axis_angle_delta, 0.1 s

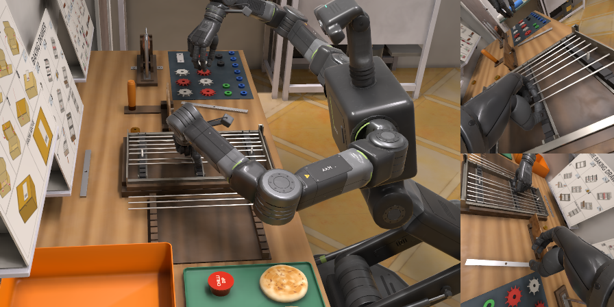R 473 -332 971, 0 0 -100, 63 77 0, 22, tips 15 28 124, 24 65 125, 6 65 125, -10 40 66, -21 40 59. L 520 37 856, -15 0 -99, -1 100 0, 4, tips 18 -33 106, 18 -61 108, 7 -43 74, -10 -40 66, -22 -39 58. Base. Camera 639 1454 1803, -12 -83 -54, -99 11 5

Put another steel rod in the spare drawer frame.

right position: 0.0 0.0 0.0; gripper: 2.2; thumb: 0.0 0.0 0.0; middle: 0.0 0.0 0.0; ring: 0.0 0.0 -0.1; little: 0.0 0.0 -0.1
left position: 0.1 0.5 1.0; rotation: -1.00 0.08 0.00 0.6; gripper: 0.4; thumb: 0.0 0.1 0.0; index: 0.0 0.0 0.0; middle: 0.0 0.0 0.0; ring: 0.0 0.0 0.0; little: 0.1 0.0 0.1
base: 0.0 0.0 0.0
